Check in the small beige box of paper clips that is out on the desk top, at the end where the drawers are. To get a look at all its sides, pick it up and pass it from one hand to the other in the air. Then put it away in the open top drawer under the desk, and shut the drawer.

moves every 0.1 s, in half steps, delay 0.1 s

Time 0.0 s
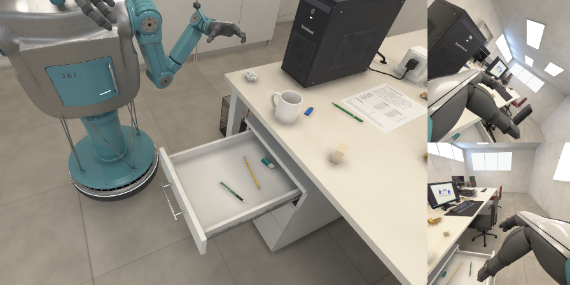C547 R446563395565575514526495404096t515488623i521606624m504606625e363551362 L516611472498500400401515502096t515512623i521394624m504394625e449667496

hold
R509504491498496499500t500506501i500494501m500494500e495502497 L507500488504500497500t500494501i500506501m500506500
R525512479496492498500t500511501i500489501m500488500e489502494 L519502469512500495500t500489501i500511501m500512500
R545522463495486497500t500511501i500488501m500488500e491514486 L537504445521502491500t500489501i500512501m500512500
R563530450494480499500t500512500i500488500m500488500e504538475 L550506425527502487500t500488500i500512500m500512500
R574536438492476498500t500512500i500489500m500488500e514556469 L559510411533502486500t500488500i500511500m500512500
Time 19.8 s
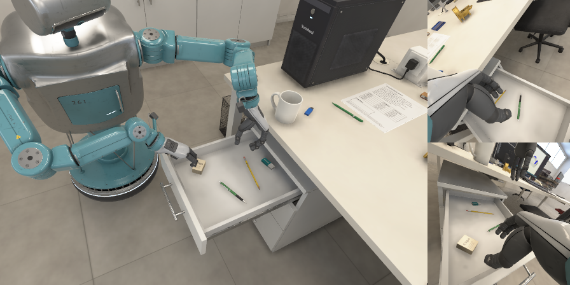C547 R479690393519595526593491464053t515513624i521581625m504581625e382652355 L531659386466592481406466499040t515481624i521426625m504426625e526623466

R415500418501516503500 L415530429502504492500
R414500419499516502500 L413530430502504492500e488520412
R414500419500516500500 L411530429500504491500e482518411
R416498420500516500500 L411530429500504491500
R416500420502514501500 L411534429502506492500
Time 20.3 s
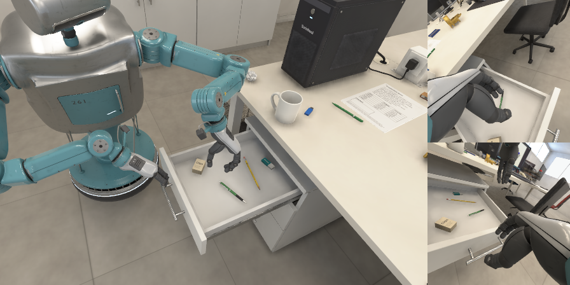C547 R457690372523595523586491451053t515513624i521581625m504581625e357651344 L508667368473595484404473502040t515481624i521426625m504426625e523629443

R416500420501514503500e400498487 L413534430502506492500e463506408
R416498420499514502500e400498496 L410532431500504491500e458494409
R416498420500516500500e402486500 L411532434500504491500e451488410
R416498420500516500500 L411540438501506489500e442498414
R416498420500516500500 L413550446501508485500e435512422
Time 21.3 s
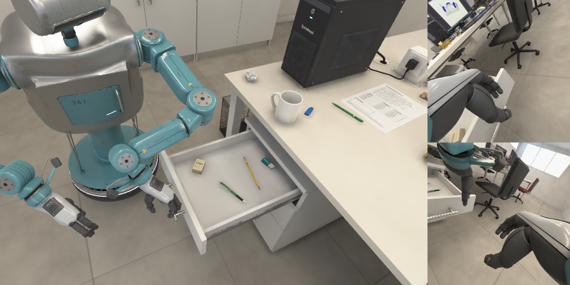C547 R414689331528594517570492429053t515513624i521581625m504581625e310640346 L468698347502600492402503518040t515481624i521426625m504426625e494639406

R463498464499506502500 L460604535504518468500e446554487
R481500481 L466598534504516471500e444554490
L468588530504514472500e444550495
L475568525502512479500
L483546518503508486500
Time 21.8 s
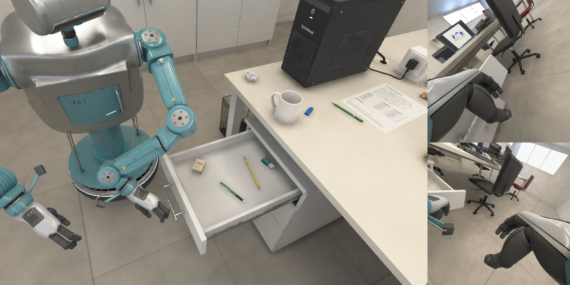C547 R409688326528595516569492428053t515513624i521581625m504581625e307638347 L460722355526596493409527532040t515481624i521426625m504426625e480652403

L493524510501504494500
hold
hold
hold
L515500506
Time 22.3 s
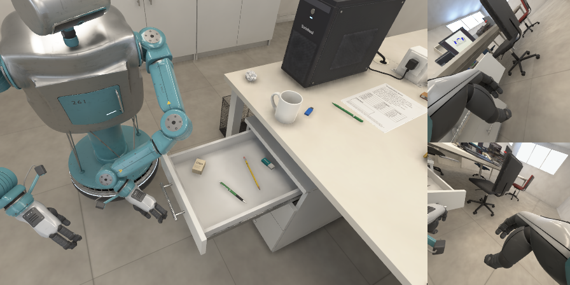C547 R409688326528595516569492428053t515513624i521581625m504581625e307638347 L459725357529596493411529534040t515481624i521426625m504426625e478654403

L533500515501498498500
L553500524501496498500
L566500529499492497500e549488522
L588502539499488497500m499497501e559486530
L597504543497486496500m499496501e566488538
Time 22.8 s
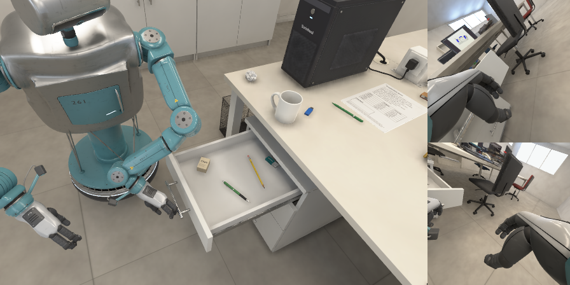C547 R409688326528595516569492428053t515513624i521581625m504581625e307638347 L470725362530595494410531531038t515481624i521426625m505429625e485653407

L603504544497484496500m499495501e568490543
L605502545497484496500m498495501e564486546
L605502545498484495500e560484548
L604502547498484495500e555484550
L604502547498484495500m499496500e552482551
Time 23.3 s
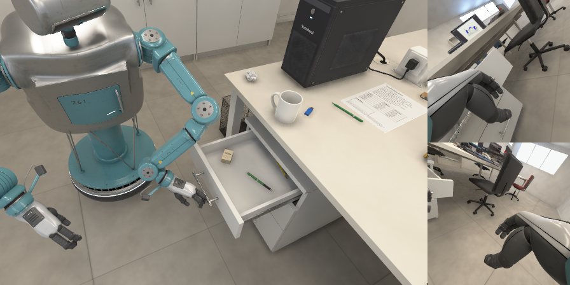C547 R409689326528595516569492428053t515513624i521581625m504581625e307638347 L498725374535594496408535518040t515481624i521426625m504426626e504649420

L606502548497484496500e548482553
L606502548497484496500e544482553
L606500548498484495500e540482551
L605500545498486495500e534482550
L605500545498486495500e531484548
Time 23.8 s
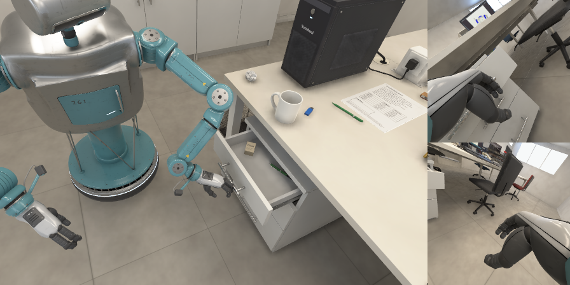C547 R409689326528595516569492428053t515513624i521581625m504581625e307638347 L525726386538592499408538506040t515481624i521426625m504426625e514644433

L601500545498486495500e525486546
L594502541498486495500e520488538
L580500536497488496500e515490531
L567500532497490496500m499497501
L551500523499492497500
